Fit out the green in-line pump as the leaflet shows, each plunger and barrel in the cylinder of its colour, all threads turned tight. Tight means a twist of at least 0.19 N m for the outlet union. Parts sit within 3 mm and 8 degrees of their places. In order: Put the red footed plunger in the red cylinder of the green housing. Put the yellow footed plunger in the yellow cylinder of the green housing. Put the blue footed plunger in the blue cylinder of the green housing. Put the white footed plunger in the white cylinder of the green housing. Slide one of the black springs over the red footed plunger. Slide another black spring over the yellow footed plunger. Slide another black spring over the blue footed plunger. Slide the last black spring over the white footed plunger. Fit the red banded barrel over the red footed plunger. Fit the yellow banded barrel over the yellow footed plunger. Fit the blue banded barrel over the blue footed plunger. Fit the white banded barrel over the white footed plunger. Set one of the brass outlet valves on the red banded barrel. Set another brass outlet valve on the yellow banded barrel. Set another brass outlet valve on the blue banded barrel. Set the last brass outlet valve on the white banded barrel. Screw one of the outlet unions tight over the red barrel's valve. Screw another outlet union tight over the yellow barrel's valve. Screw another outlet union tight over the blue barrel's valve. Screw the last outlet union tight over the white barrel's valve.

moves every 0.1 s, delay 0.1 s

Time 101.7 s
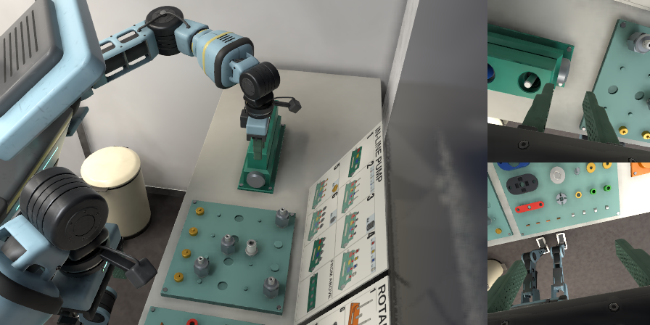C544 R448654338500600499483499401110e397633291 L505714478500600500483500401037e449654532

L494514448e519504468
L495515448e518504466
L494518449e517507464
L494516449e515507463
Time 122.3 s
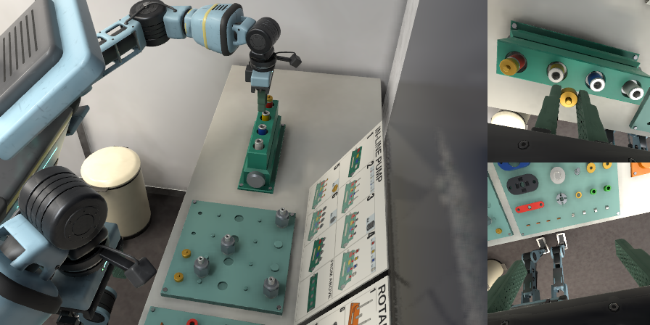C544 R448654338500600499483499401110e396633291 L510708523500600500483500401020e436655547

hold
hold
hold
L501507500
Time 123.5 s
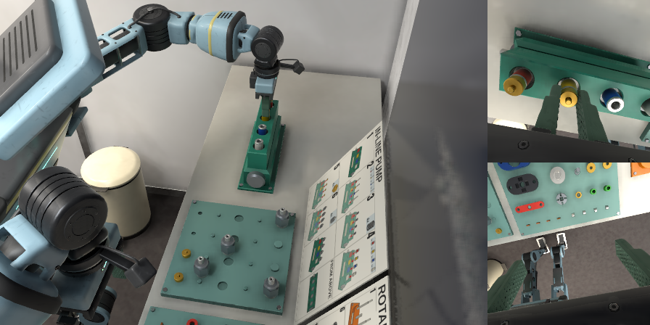C544 R448654338500600499483499401110e396633291 L512716526500600500483500401020e437658546

hold
hold
hold
hold
L500488500e499493500
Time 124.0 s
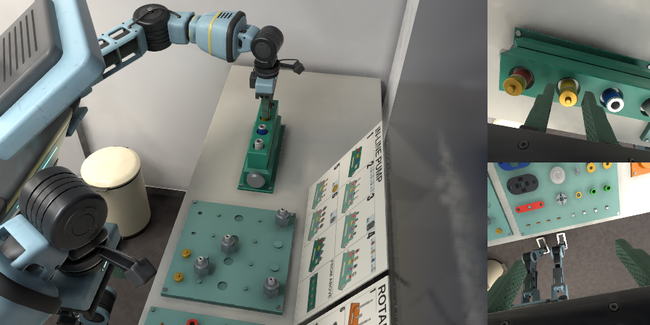C544 R448654338500600499483499401110e396633291 L512716525500600500483500401034e437658546

L498478497e498490501
L491479484e495491501
L483488469
L479496459
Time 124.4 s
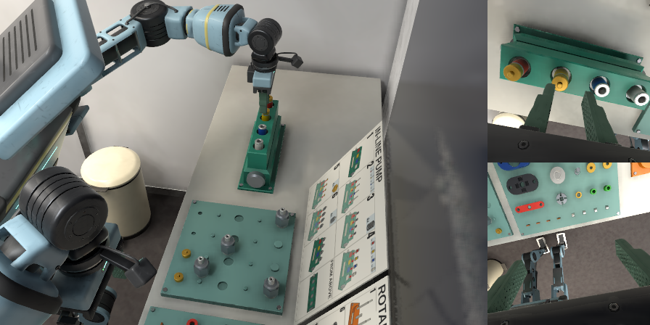C544 R448654338500600499483499401110e396633291 L509709521500600500483500401034e436655546

L477503456
L476508455
L476508455e504499496
L476509454e506496494
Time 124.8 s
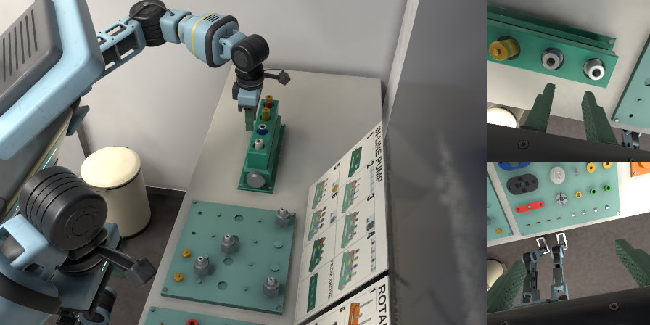C544 R448654338500600499483499401110e396633291 L499710502500600501483501401034e436655547

L476510454e509496491
L476511454
L477511455
L478512456
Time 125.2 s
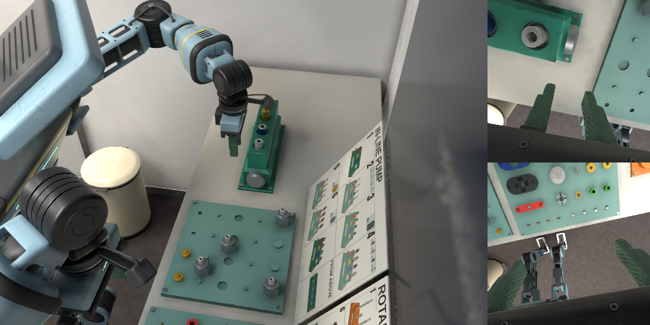C544 R448654338500600499483499401110e396633291 L490713484500600501483501401034e440654543

L477512456
L477512455e519498477
L477512455e520497473
L477512455e520499471
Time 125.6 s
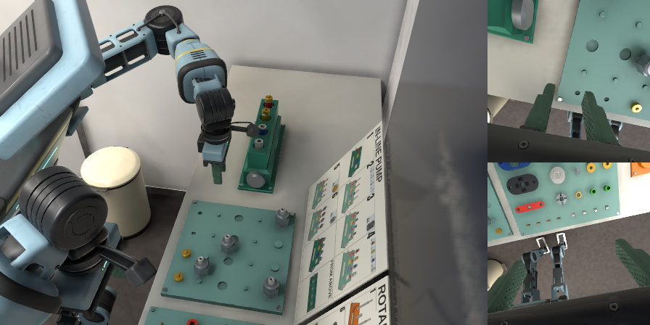C544 R448654338500600499483499401110e396633291 L479719463500600500483500401034e447654535

L477512455e521501466
L477512455e520500463
L477512456500500500500e519504461
L478511457e517505460
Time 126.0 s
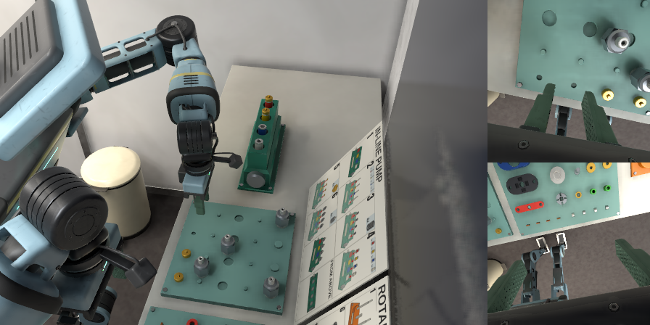C544 R448654338500600499483499401110e397633291 L469724443500600500483500401034e456654520

L479512461e514505462
L484508469
L489505478
L494504489
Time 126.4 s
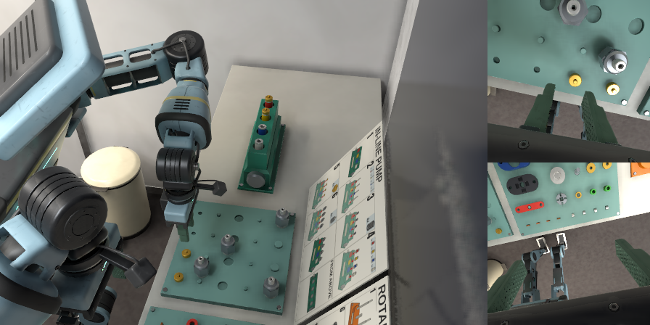C544 R448654338500600499483499401110e396633291 L461728428500600500483500401034e463655504

L498501496
hold
hold
L500512501
L500524501
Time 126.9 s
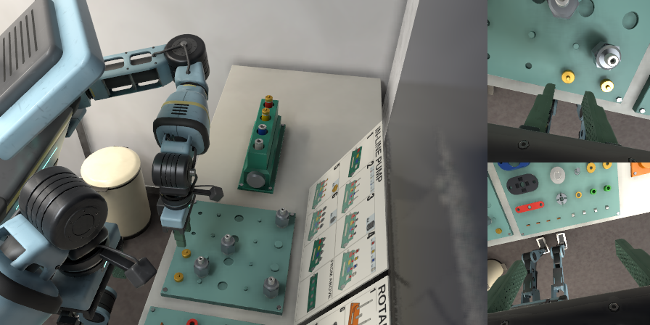C544 R448654338500600499483499401110e396633291 L460729426500600500483500401034e463656501

L501532500
L501532499e502515494
L500526500
L500517500
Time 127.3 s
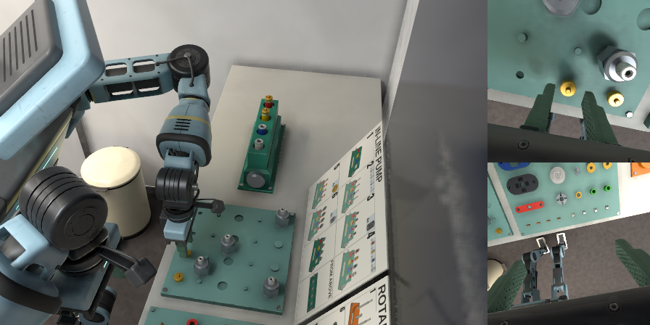C544 R448654338500600499483499401110e396633291 L460741426500600500483500401034e464663500

L500508500
L500503500
hold
L500500500500500500466
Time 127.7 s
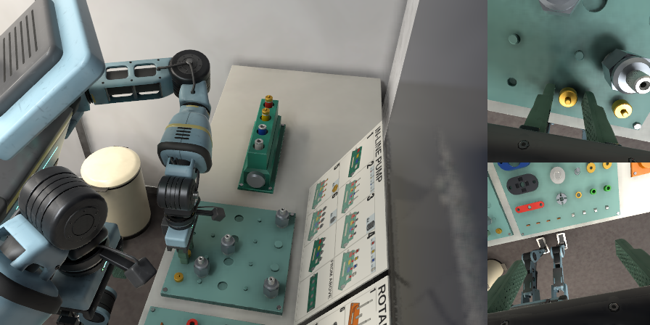C544 R448654338500600499483499401110e396633291 L460746426500600500483500401034e464665499

hold
hold
hold
hold
hold
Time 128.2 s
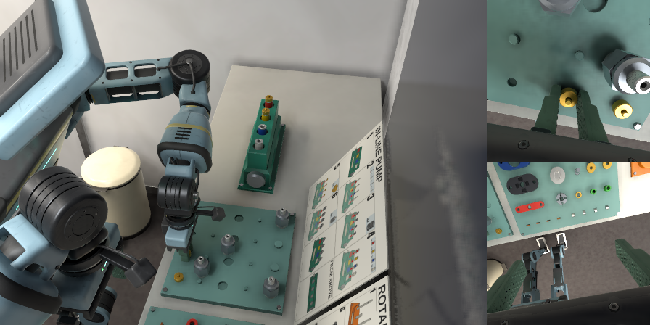C544 R448654338500600499483499401110e396633291 L460746426500600500483500401021e464665499

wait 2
L500492500
L499483500
L499472500
L501464502
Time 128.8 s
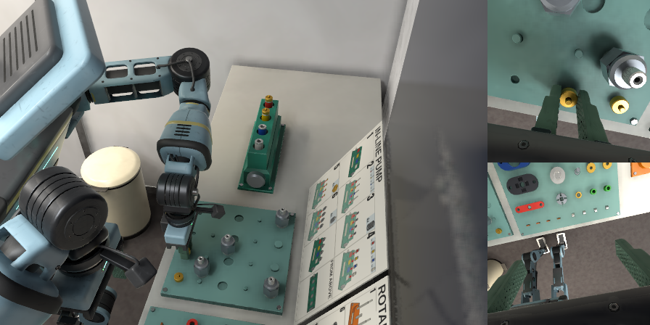C544 R448654338500600499483499401110e396633291 L460742426500600500483500401020e464663500

L505460508e495475513
L509461517
L516470529
L522482539
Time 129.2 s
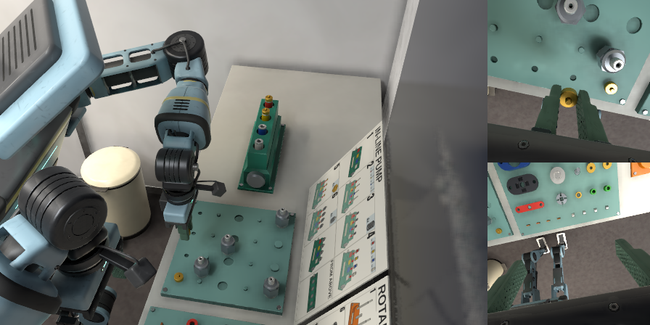C544 R448654338500600499483499401110e396633291 L461728428500600500483500401020e462654506

L525487544
L526488545
L526488544e482496534
L525489544e481497531
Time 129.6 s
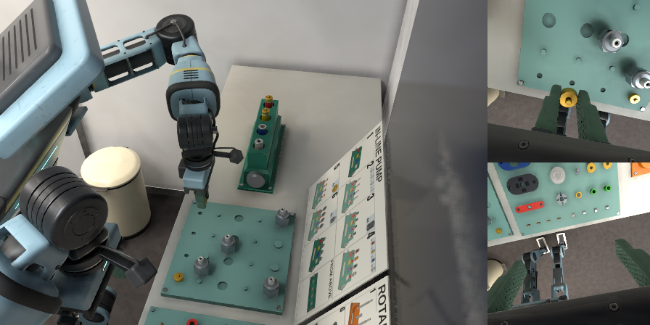C544 R448654338500600499483499401110e396633291 L472719447500600500483500401020e455653523

L525489544e481500528
L526488544500500500500e481500526
L526489544e483499521
L525489544
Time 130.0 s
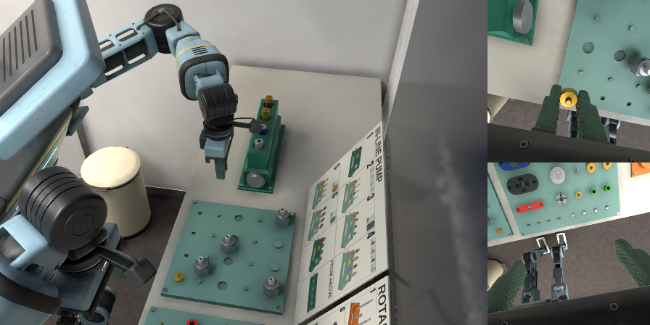C544 R448654338500600499483499401110e396633291 L483714466500600500483500401020e447652535

L525489544
L526490545
L526492545
L526494544
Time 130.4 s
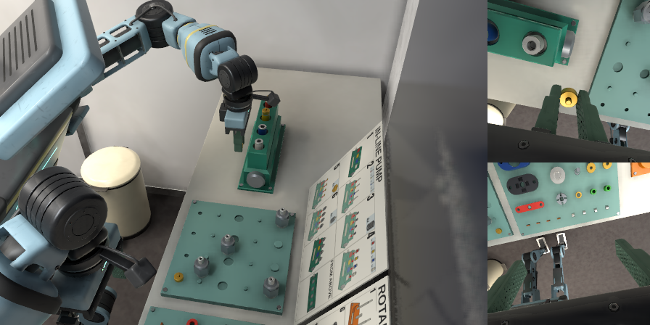C544 R448654338500600499483499401110e396633291 L494710486500600500483500401020e441653542

L525496543e494500505
L523497540e498499502
L519498531e500500500
L514499522e501500499
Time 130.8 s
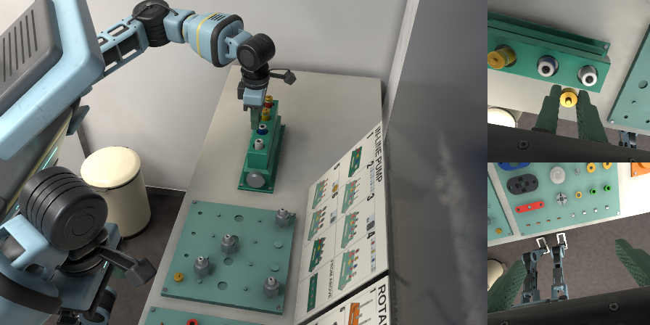C544 R448654338500600499483499401110e396633291 L505708505500600500483500401020e438654544

L507500512
hold
L500500500
hold
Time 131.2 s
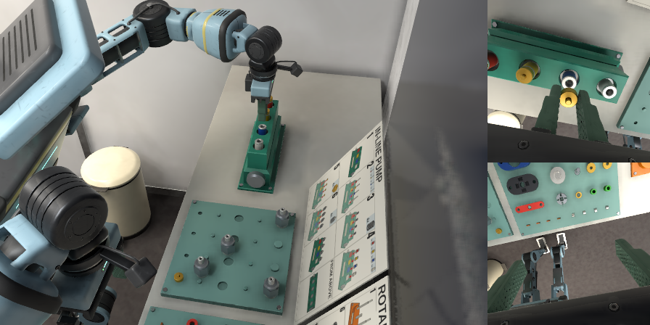C544 R448654338500600499483499401110e396633291 L509708511500600500483500401020e439654544

L500501499
L501507499
L501514499
L501515500
L500512500
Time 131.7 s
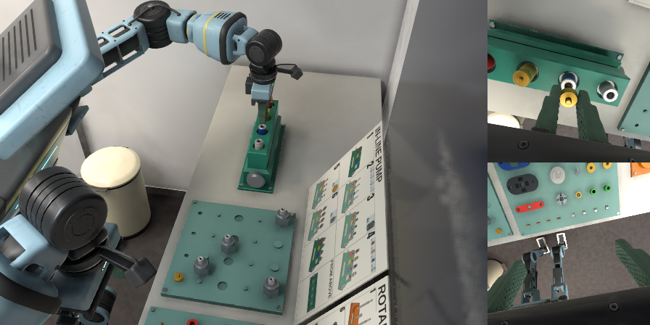C544 R448654338500600499483499401110e396633291 L509711510500600500483500401020e439655544

L500509500
L500507500
L500505500
L500502500500500500514
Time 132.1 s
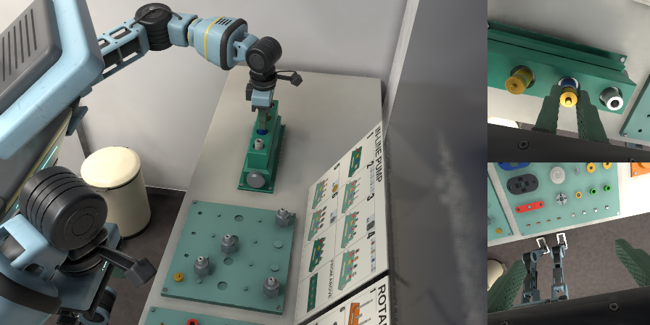C544 R448654338500600499483499401110e396633291 L509715510500600500483500401020e439657544

hold
hold
hold
hold
hold
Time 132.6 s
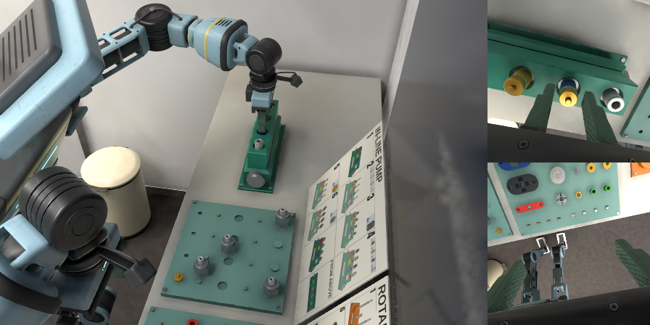C544 R448654338500600499483499401110e396633291 L509716510500600500483500401034e439657544

L500488500
L498478497
L491479483
Re500501500 L483488468e500492498
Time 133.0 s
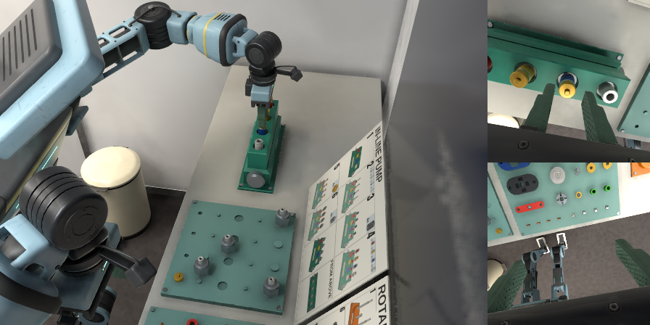C544 R448654338500600499483499401110e396633291 L508710509500600500483500401034e439655544

L479498458e502494497
L477506455e505496494
L476510454
L476512455
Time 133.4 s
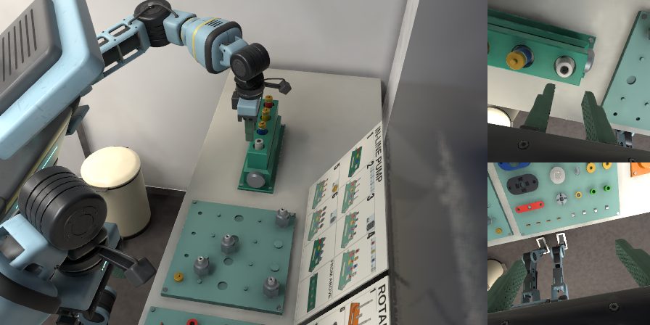C544 R448654338500600499483499401110e396633291 L499710491500600500483501401034e440653543

L477511454
L477511454
L476510454e516499481
L476511455e516497479
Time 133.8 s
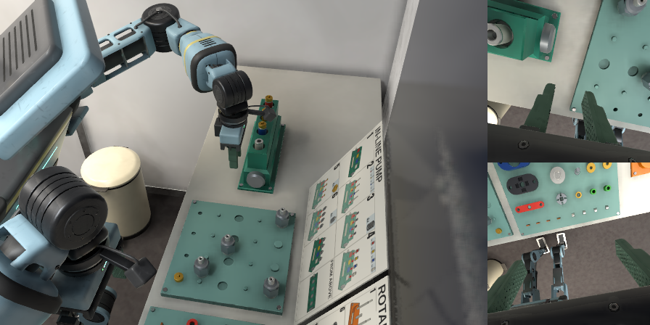C544 R448654338500600499483499401110e396633291 L489714471500600500483500401034e445653537

L477511455e517496476
L477511455
L477511454
L477511454
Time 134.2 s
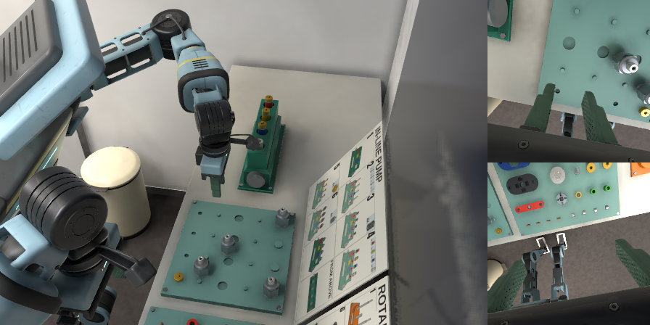C544 R448654338500600499483499401110e396633291 L479719452500600500483500401034e453652526

L477511454500500500500
L477510455e516501459
L476511455e514501456
L476511455e511502457
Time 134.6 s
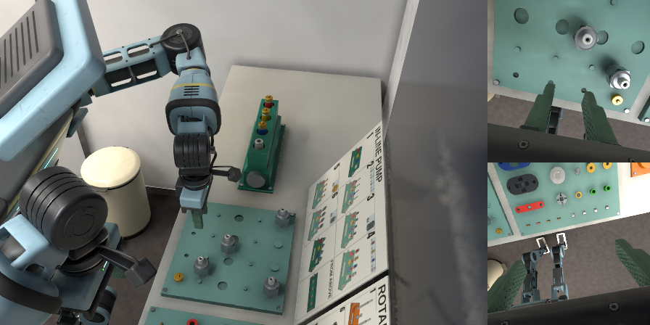C544 R448654338500600499483499401110e397633291 L468724432500600500483500401034e461653510

Re499497499 L478509456e509504456
L480510459e506504457
L483511468e504507465
L489503477
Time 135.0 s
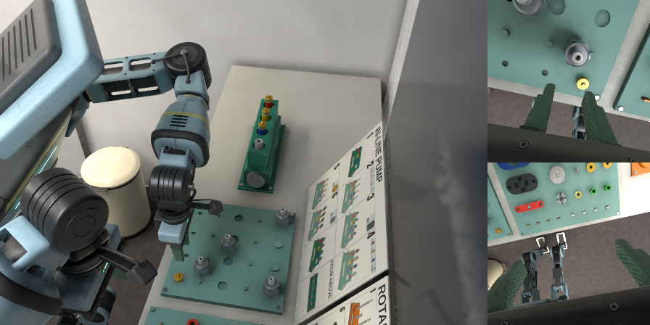C544 R448654338500600499483499401110e397633291 L459728413500600500483500401034e465655491

L493503489
hold
hold
hold
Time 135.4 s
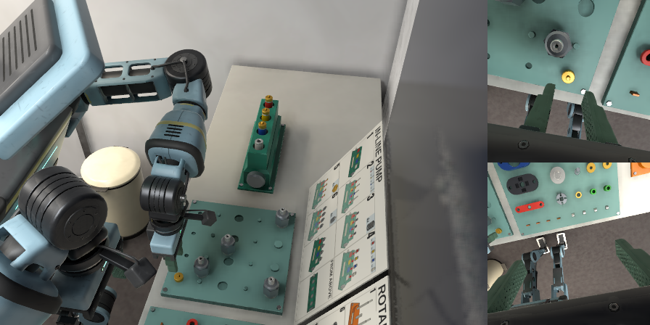C544 R448654338500600499483499401110e397633291 L456729409500600500483500401034e465656484

L501512500
L501524500
L500531501
L500532501
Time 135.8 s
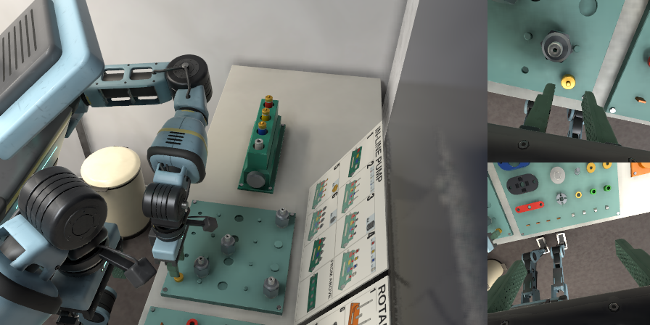C544 R448654338500600499483499401110e397633291 L457734409500600500483500401034e466659484

L500526500
L500518500
L500508500
hold
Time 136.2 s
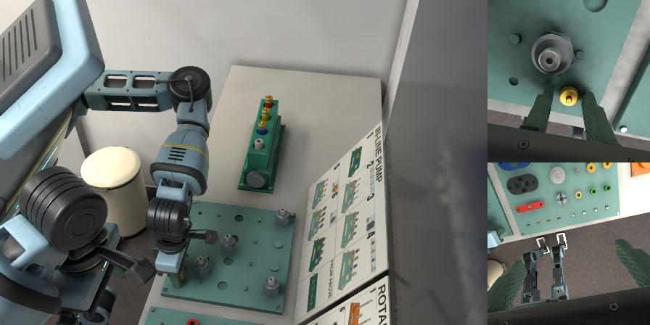C544 R448654338500600499483499401110e397633291 L456746409500600500483500401034e466666483

L500500500
L500500500500500500466
hold
hold
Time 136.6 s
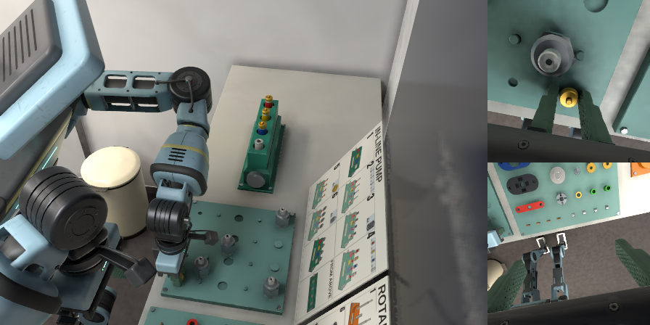C544 R448654338500600499483499401110e397633291 L456746409500600499483499401021e466666483

hold
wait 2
L500493500e500492499
L500483500
L500471500
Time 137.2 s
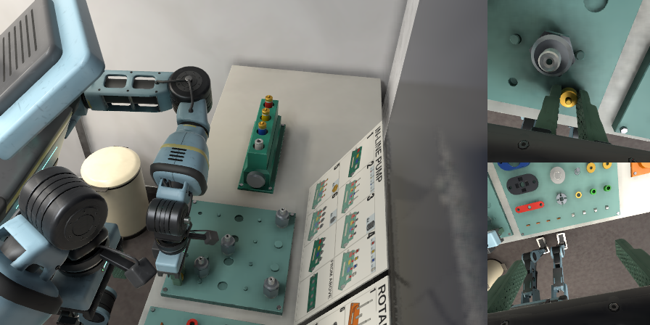C544 R448654338500600499483499401110e397633291 L456745409500600500483500401020e466665483

L500463502
L504459508
L509461517e497477522
L517472530e495481532
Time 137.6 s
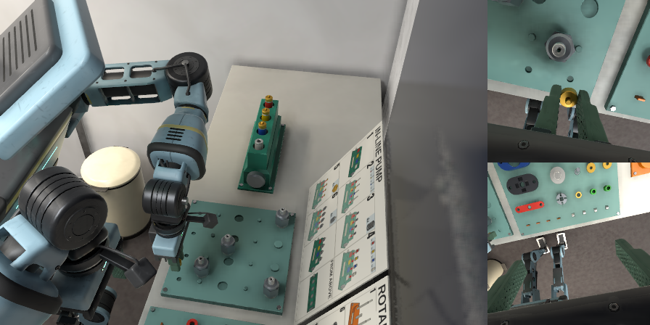C544 R448654338500600499483499401110e397633291 L457732410500600500483500401020e465657486

L523483540
L526489545
L525492546
L525491545
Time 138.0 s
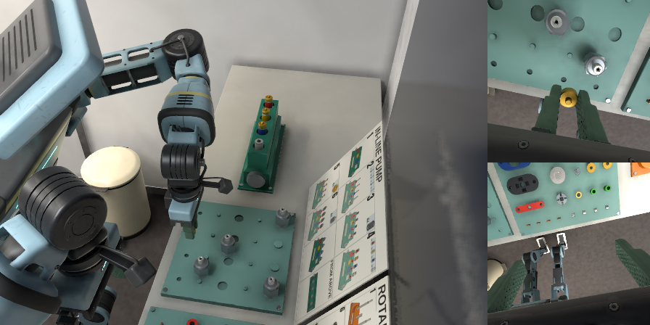C544 R448654338500600499483499401110e396633291 L466721426500600500483500401020e462652503

L526491545e485496539
L526491545
L526491545
L526491545
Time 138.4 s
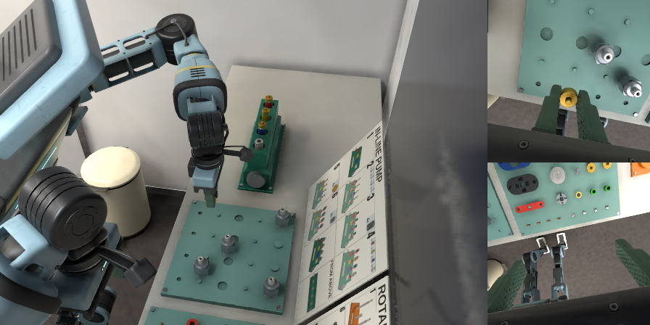C544 R448654338500600499483499401110e396633291 L478717446500600500483500401020e456651520

L526491545
L525491545500500500500
L526491545e486500520
L526491545e487499516
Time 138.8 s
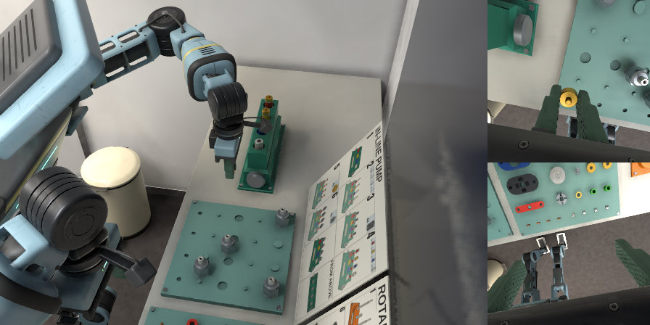C544 R448654338500600499483499401110e396633291 L489714466500600500483500401020e449653532

L526491544e488500514
L525492543e491501511
L523492540e493498507
L518493532e496500505
